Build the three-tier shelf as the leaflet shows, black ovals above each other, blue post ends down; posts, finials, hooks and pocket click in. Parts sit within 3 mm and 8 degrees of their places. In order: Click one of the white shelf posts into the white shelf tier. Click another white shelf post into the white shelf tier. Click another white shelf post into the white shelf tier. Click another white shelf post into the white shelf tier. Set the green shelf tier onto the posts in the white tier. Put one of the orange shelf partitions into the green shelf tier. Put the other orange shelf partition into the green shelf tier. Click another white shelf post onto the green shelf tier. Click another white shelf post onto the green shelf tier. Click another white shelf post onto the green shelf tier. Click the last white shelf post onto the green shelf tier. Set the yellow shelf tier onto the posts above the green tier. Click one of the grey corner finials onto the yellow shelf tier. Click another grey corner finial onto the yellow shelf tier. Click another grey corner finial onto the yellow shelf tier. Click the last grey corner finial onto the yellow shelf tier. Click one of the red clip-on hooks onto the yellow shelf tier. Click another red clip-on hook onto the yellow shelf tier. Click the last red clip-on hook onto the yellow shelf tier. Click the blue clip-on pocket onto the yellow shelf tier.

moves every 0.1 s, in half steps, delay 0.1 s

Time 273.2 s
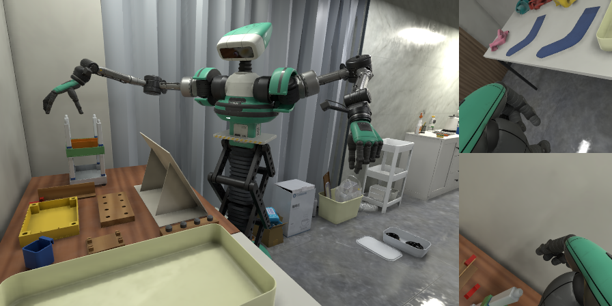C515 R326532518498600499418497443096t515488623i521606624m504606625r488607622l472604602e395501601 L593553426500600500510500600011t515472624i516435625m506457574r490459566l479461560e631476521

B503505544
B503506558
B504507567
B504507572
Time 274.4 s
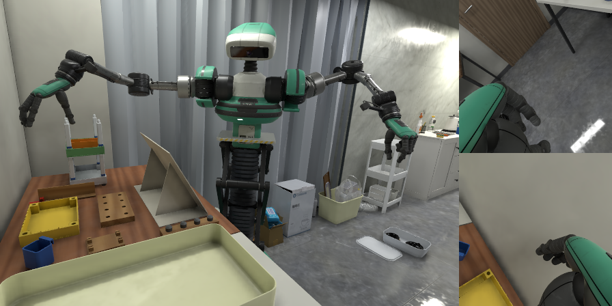C515 R363532443498600498446497416096t515488623i521606624m504606625r488607622l472604602e395501546 L645553460500600500471500596011t515472624i516435625m506457574r490459566l479461560e644476563

B509494547
B512493560
B514491569
B515491572
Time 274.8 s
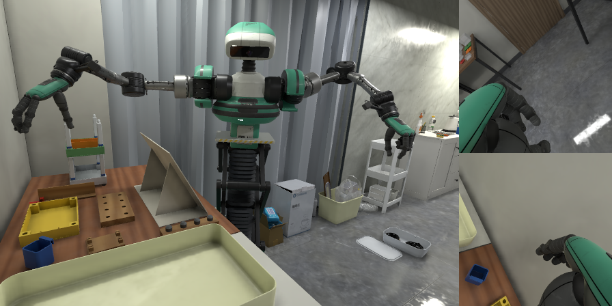C515 R378532418499600498458497409096t515488623i521606624m504606625r488607622l472604602e395501528 L655553475500600500458500591011t515472624i516435625m506457574r490459566l479461560e640476574

B514491571
B513492564
B511493553
B508495538
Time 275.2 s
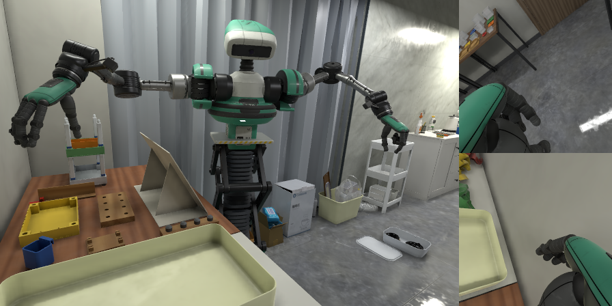C515 R403532388499600498476497403096t515488623i521606624m504606625r488607622l472604602e400501498 L664553496500600500441500581011t515472624i516435625m506457574r490459566l479461560e631476591

B504498521
hold
hold
hold
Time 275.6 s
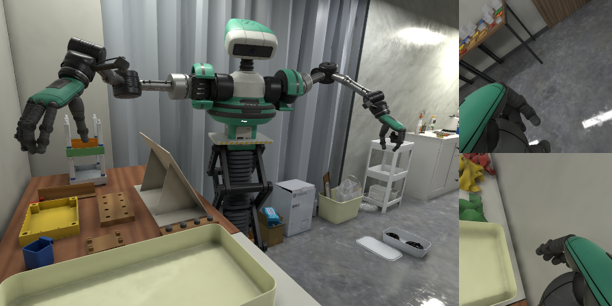C515 R412532380499600498481498402096t515488623i521606624m504606625r488607622l472604602e403501488 L667553502500600500437500578011t515472624i516435625m506457574r490459566l479461560e627476597

hold
hold
hold
hold
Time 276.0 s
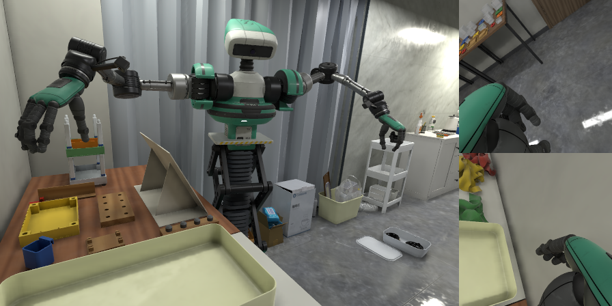C515 R412532381499600497481497402096t515488623i521606624m504606625r488607622l472604602e403501488 L667553502500600500437500578011t515472624i516435625m506457574r490459566l479461560e627476597

hold
R500502502 L500502502
R500514500e500520498 L500514500e499502494
R500534498e501542494 L500532498e496508487
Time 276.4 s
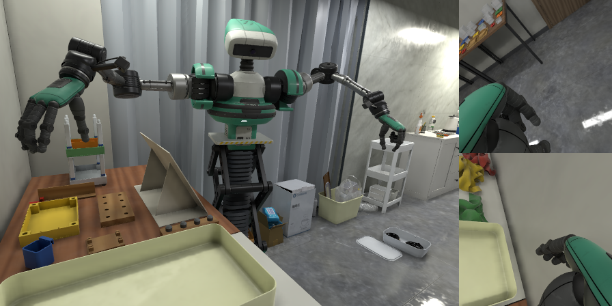C515 R412532381499600497481497402096t515488623i521606624m504606625r488607622l472604602e403501488 L667553503500600500437500578011t515472624i516435625m506457574r490459566l479461560e627476597

R500554498502500500500e501560494 L500548498e495520483
R500558498e499562496 L500556498e495526485
R500550498e498558498 L500550500e494528487
R500542500e498554498 L500544502e494526489
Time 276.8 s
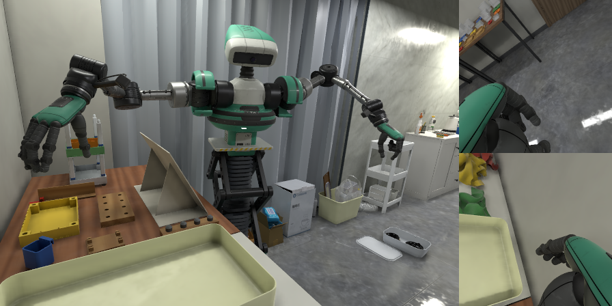C515 R412541380499600498481498402096t515488623i521606624m504606625r488607622l472604602e403511487 L667562502500600500437500578011t515472624i516435625m506457574r490459566l479461560e627479594

R500532502e498548498 L500532502e491524492
R499518504e498542498 L500518502e487518495
R500504502e498524498 Le490508498
Re500508500
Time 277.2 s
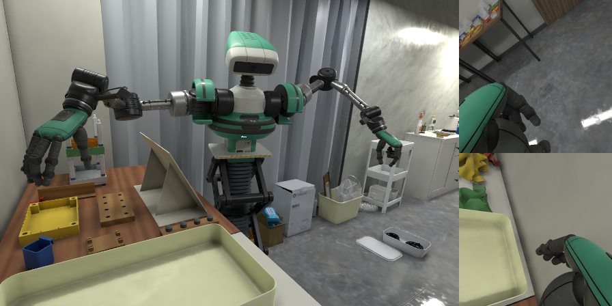C515 R412549381499600498481498402096t515488623i521606624m504606625r488607622l472604602e403521487 L667569502500600500437500578011t515472624i516435625m506457574r490459566l479461560e625484592

R500494500
R500502502500500500500
hold
R497502504500502500500t500502501i500493502m500496501r500497500l500498501
